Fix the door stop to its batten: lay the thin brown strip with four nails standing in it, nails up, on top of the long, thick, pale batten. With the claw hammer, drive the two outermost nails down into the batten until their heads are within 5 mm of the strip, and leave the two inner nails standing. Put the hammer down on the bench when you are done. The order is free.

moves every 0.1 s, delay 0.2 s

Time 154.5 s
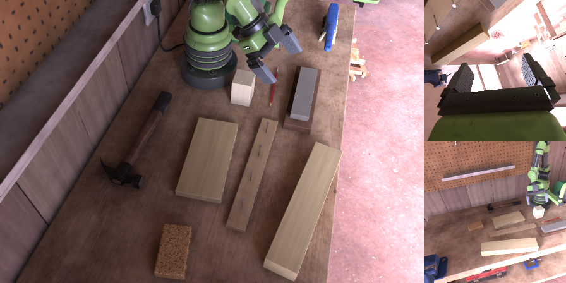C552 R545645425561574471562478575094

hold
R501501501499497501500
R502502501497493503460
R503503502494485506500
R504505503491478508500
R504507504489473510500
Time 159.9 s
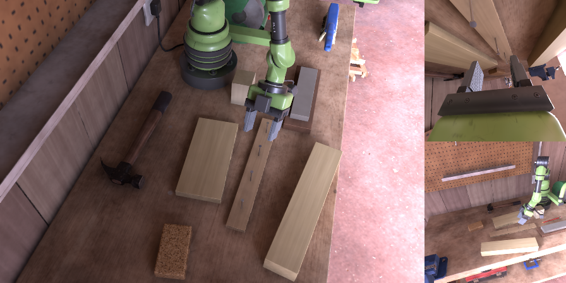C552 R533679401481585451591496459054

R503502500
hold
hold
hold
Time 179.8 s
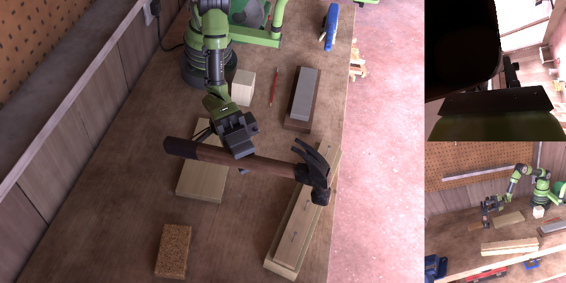C552 R519634350528482406527596489031

R488611501517503531500
R490597501515502527500
R502497500499501497500
R507444499491500482500
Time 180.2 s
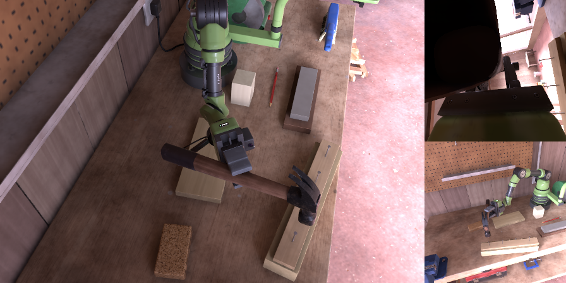C552 R517658350527501404503600502031

R500501500500500500500
R492559503509500516500
R499512501501500502500
R507440499489499481500
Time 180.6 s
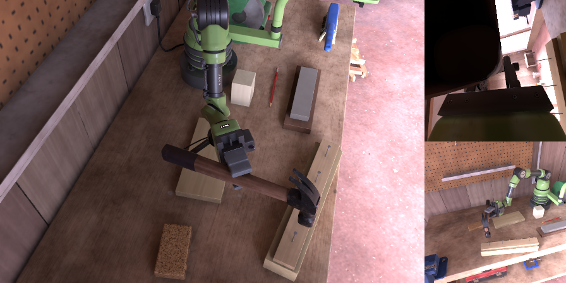C552 R517657350527501404505600502031

R503476500496500493500
R492553502507501515500
R495536502505501510500
R506450499491499484500
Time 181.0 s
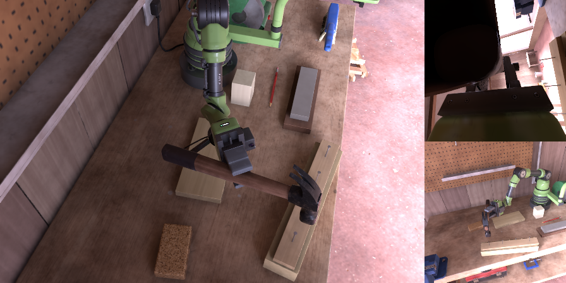C552 R517654350527498404508600500031

R506457499494499487500
R495536501505500510500
R493555503508500515500
R502478500496500492500
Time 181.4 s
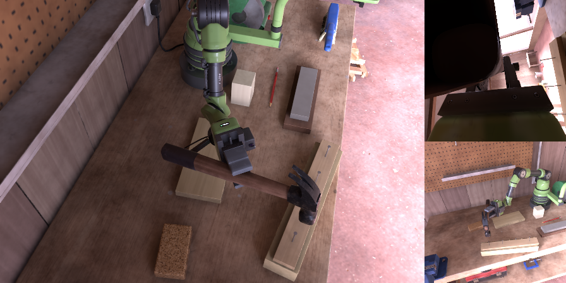C552 R517652349527496404511599499031

R511410498486499473500
R511410497486499474500
R506450499491499484500
hold
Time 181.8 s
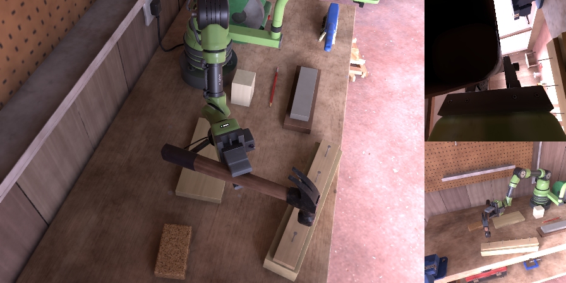C552 R519640349526487404523597493031

R500494500
hold
R499505500500500501500
R493558501508501516500
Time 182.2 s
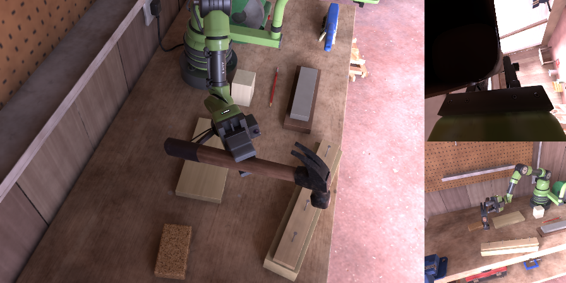C552 R519636349526483405527596491031

R484620504518502534500
R491582503513502522500
R506476498496500491500
R509452498493499485500
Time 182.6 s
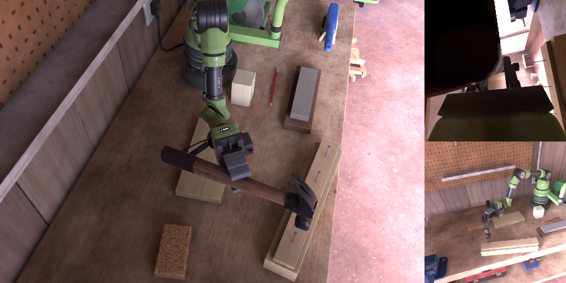C552 R516660350525501403504600502031

R497518501503500506500
R491558505508500516500
R501492500498500497500
R509441497490499481500
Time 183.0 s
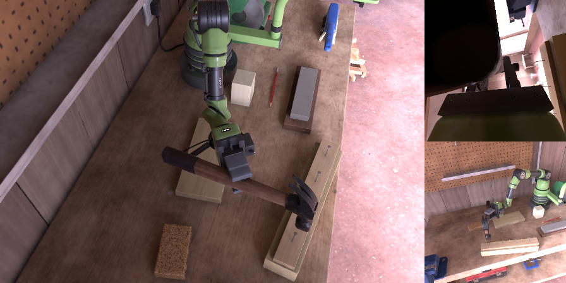C552 R516660350525501403504600502032

R502492500500500499500
R491557504508500516500
R497520502502500505500
R508443497490499482500
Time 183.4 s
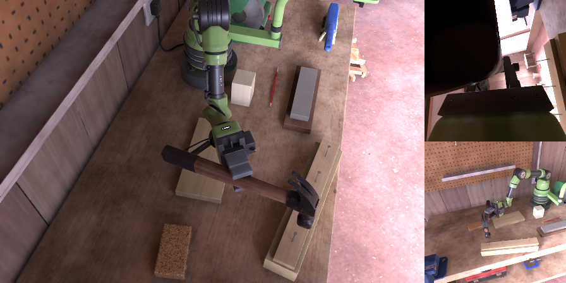C552 R516660350525503403503600503032

R505472499497500492500
R492548503507500514500
R494542504506500511500
R507454498491499485500
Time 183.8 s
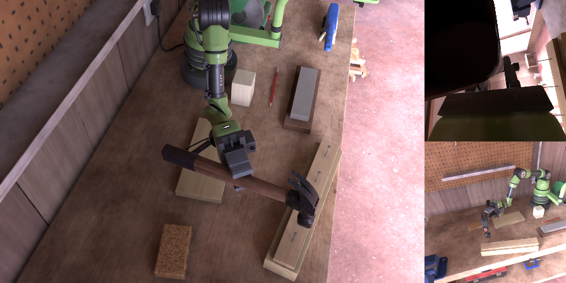C552 R516660349525503403504600504032

R515408497486499473500
R511418496
R505462499493499488500
hold
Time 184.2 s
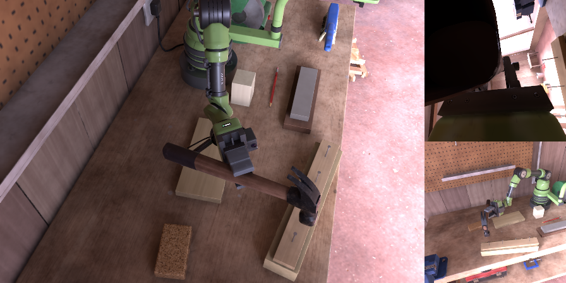C552 R520640349525487404524597493031

hold
R500497500
R497517501501500504500
R488576505510500522500
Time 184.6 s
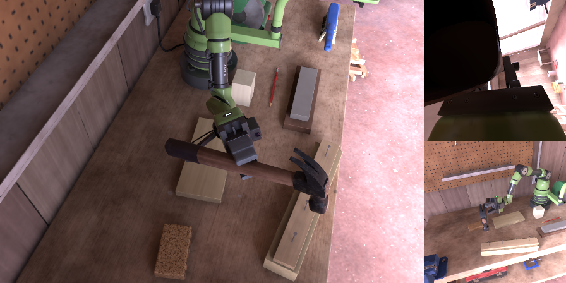C552 R520637349525485404526596492031

R482617509516499534500
R497550502506499514500
R516452494491499485500
R511470497497499492500
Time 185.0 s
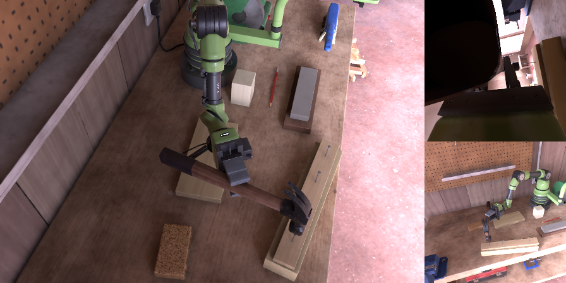C552 R517660350527499404505600501031

R489544505506500513500
R490542506506500511500
R509458496492500486500
R511458497495499488500
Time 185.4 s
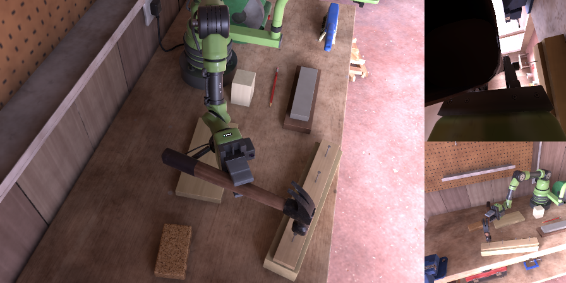C552 R517661350527500404503600501032

R492531504505500510500
R488550507507500514500
R506474498495500491500
R513448495493499484500
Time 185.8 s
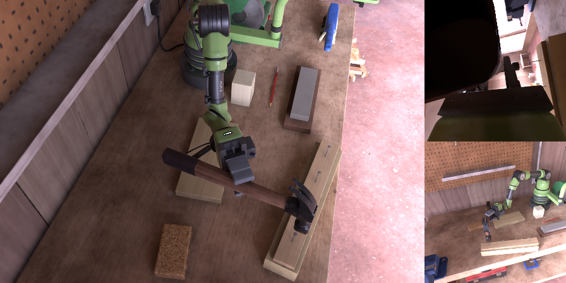C552 R517661350527501404503600502031

R496514501503500505500
R487554507507500515500
R501494500498500497500
R520418492486499475500
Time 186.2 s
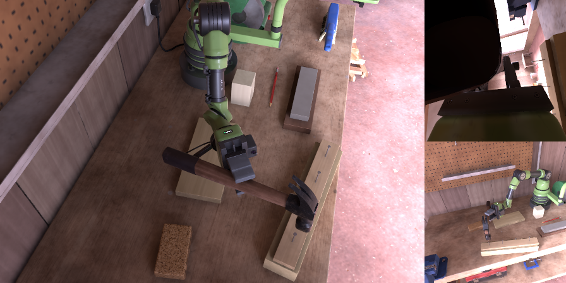C552 R517661350527500404503600501031

R521409491487499474500
R513443495
hold
hold
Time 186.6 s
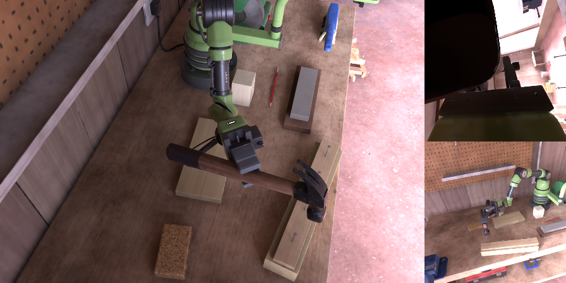C552 R522639348526485405525597492031

R500497500
R499502501499500500500
R487553505507501515500
R473615512517501533500
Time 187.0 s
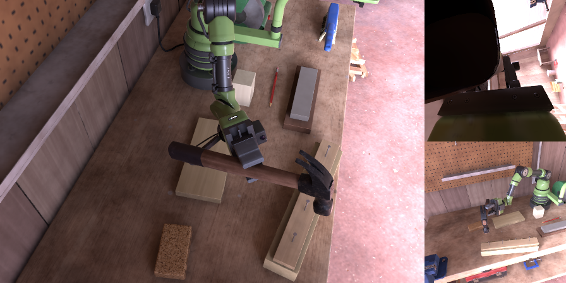C552 R522639348526484405525596491031

R484578508512500522500
R512474496495499491500
R514463496495499489500
R491533505505500510500
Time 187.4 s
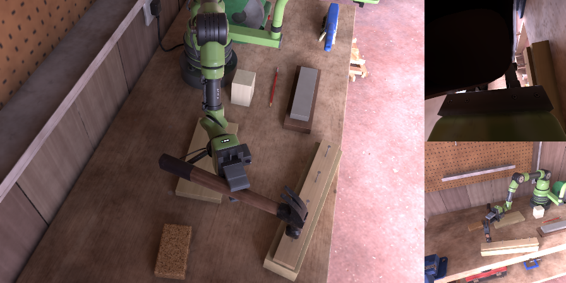C552 R518659349528500404506600501031

R489542507506500511500
R510465496494500488500
R512462496495500489500
R490532504505500510500
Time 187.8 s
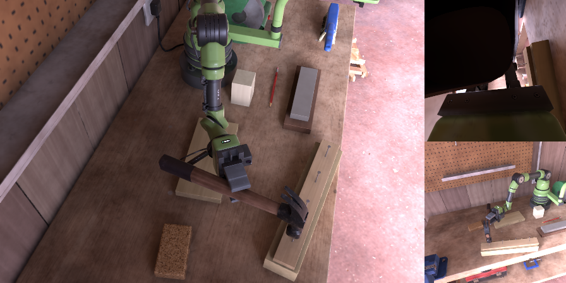C552 R519659349527500404506600501031

R488540506505500510500
R510465496493500488500
R513462496495500489500
R491532505506500510500
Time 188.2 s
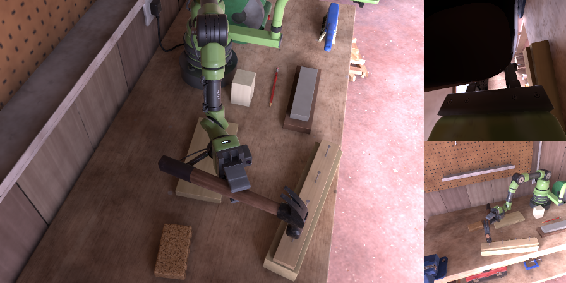C552 R520655348527496404510600499031

R489540507506500511500
R510464496493500488500
R512462496495500489500
R490532505505500510500
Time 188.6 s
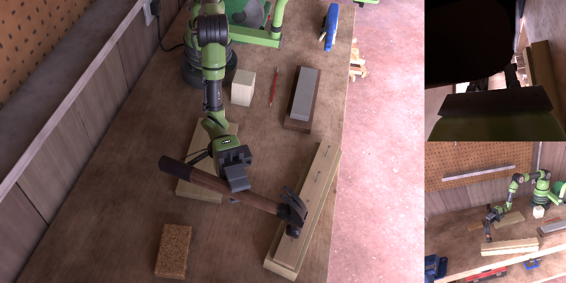C552 R519660349527500404506600501031

R488540506506500510500
R510464496493500488500
R513462496495500489500
R491532505505500510500
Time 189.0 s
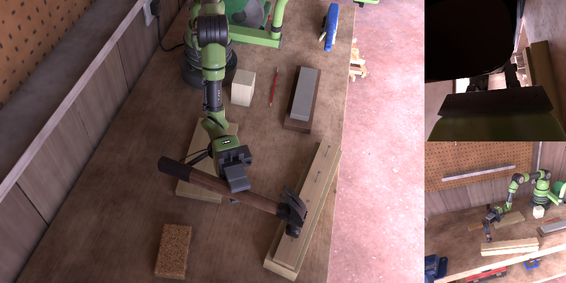C552 R520655348526497404509600499031

R489540506506500510500
R510464495493500488500
R512462496495499489500
R490532505506500511500
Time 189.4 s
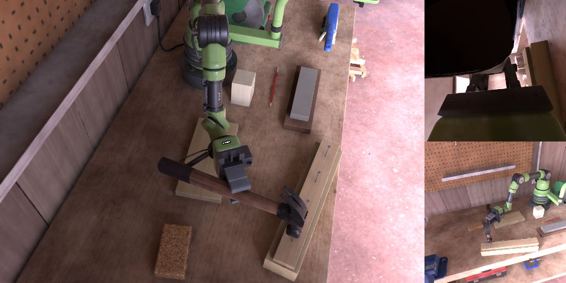C552 R519660349526499404506600501031

R488540507506500511500
R510464496493500488500
R513462496495500489500
R490532505505500510500
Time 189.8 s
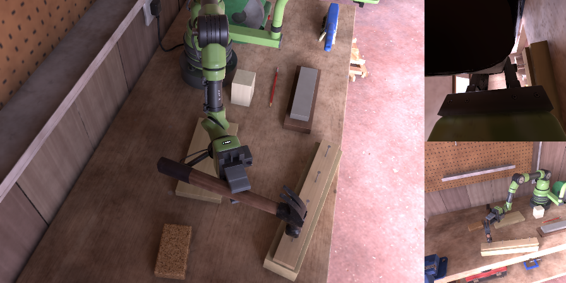C552 R520655348526497404510600499031

R488540507506500510500
R510464496493500488500
R513462496495500489500
R491531505505500511500
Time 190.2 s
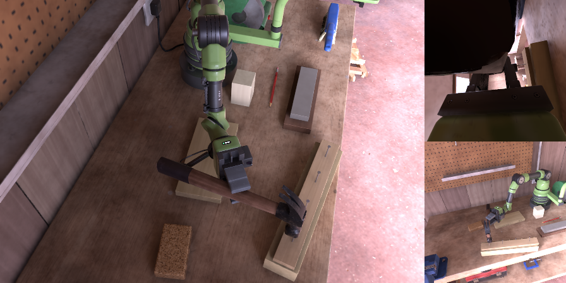C552 R519660349526500403506600501031

R488539506505500510500
R510461495493500487500
R526412489487499474500
R523418490487499476500
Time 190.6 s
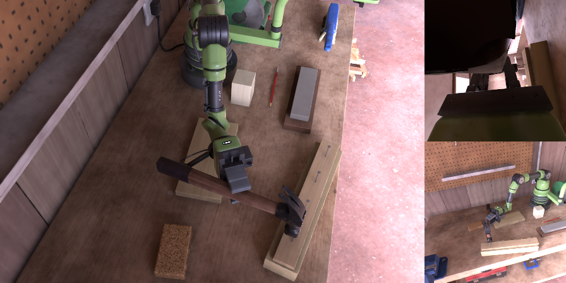C552 R520655348526496403510599499031

hold
R504486499
hold
R500497500499500499500
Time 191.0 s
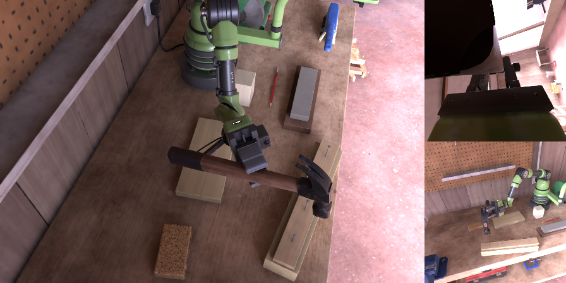C552 R524640347525485404526596491031

R500498500
hold
R495519502503501505500
R479583508513503523500
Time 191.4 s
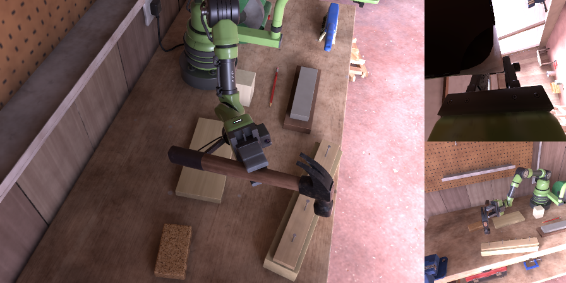C552 R525640347525485404525596491031

R474609512518503531500
R495531502506502507500
R515454494493500485500
R504491499500500498500
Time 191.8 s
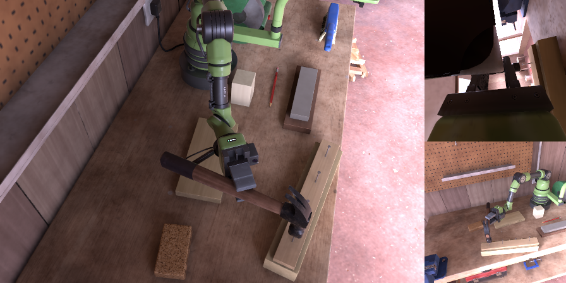C552 R519662349524502403504600503031

R486550508507500514500
R496517503502500503500
R514448494491500483500
R507484498500500497500
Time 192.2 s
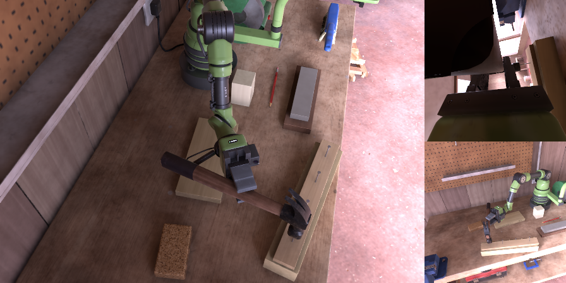C552 R520661348524501403506600502031

R487547507507500514500
R494524504503499506500
R514450494491499484500
R508477498498499495500
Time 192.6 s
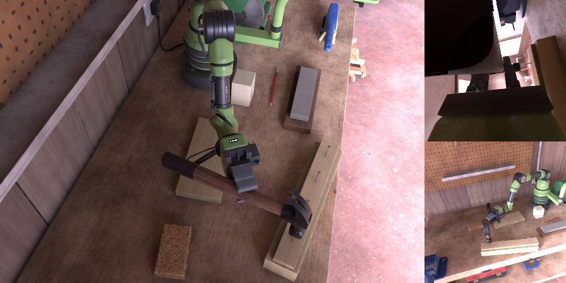C552 R520662348524501403506600502031

R487544506506500513500
R492531505504500508500
R513453494491500485500
R510471497497500492500
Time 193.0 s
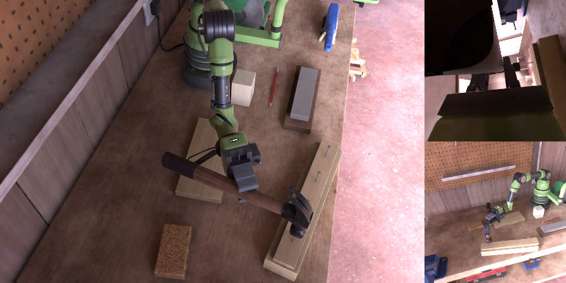C552 R520662348524501403506600502031

R488541506506500512500
R490537506505500509500
R512457495492499486500
R512465496497499491500
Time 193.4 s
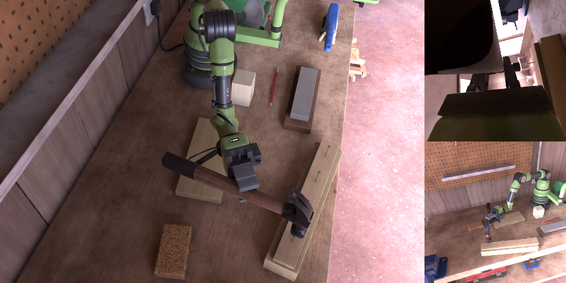C552 R519663348523501403504600502031

R490535505506500512500
R489542507506500511500
R511463496493500488500
R513460496495499489500
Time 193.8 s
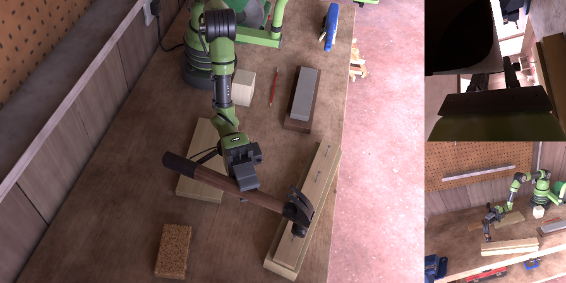C552 R519663348523502403504600503031

R492530504505500510500
R487546507507500512500
R509470496494500490500
R514456495494499487500
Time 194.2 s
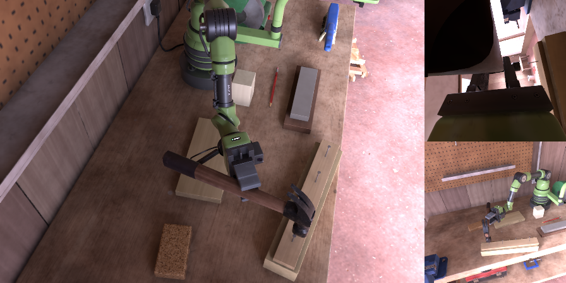C552 R520663348523502403504600503031

R494523503504500508500
R486549508507500513500
R506479498496500493500
R515452495494499487500
